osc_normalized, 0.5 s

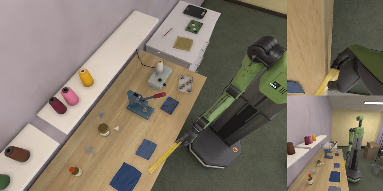R 513 -156 882, 99 -10 -4, -2 19 -98, 29, tips 15 25 124, 24 69 125, 6 69 126, -10 40 67. Camera 881 -30 2124, -29 -40 -87, -78 62 -2

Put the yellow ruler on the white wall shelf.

[-0.001, -0.006, -0.002, 0.000, 0.000, 0.000, 0.55, -0.001, 0.028, 0.001, 0.000, -0.026, 0.002, 0.000, -0.040, 0.000, 0.000, 0.000, 0.000]
